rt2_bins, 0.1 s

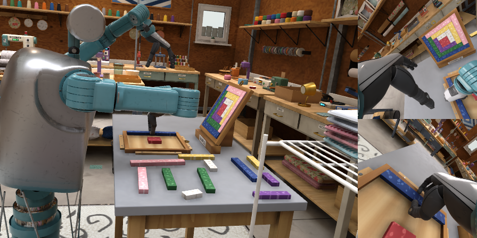R 478 94 12, -4 1 -100, 30 95 0, 12, tips 17 28 107, 18 65 108, 6 45 62. L 510 114 312, 0 0 -100, -100 0 0, 96, tips 15 12 123, 21 -106 124, 4 -106 125. Base. Camera -106 -1160 411, 48 85 -23, 87 -48 8

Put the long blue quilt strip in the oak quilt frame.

0 128 128 128 128 128 128 255 128 126 129 127 130 129 128 128 128 128 128 128 128 128 128 0 128 128 128 128 128 128 128 128 128 128 128 128
